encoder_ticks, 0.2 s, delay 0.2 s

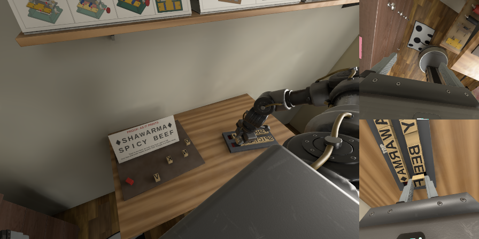R joints 65 85 -106 104 -43 -17 39, 327 -585 64, 13 -6 -99, -90 42 -14, 29. L joints -59 141 26 128 -42 -5 163, 399 345 204, 0 0 -100, 0 -100 0, 110. Torso joints 849. Base. Head -35 47. Camera 115 -46 744, 56 -39 -73, -57 -82 0
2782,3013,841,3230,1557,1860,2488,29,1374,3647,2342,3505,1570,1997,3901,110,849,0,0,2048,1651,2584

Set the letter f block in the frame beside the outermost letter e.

2767,3001,834,3214,1580,1860,2484,21,1374,3647,2342,3505,1570,1997,3902,110,849,0,0,2048,1651,2584
